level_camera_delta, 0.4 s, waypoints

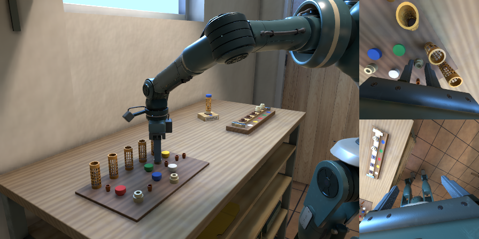R 661 16 1157, 0 100 0, 100 0 9, 110. L -68 358 796, 0 100 1, -9 -1 100, 30. Base. Camera 392, 0 29 96, 100 0 0

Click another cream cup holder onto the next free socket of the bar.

R500500500 L500500500500500500485 B500500500
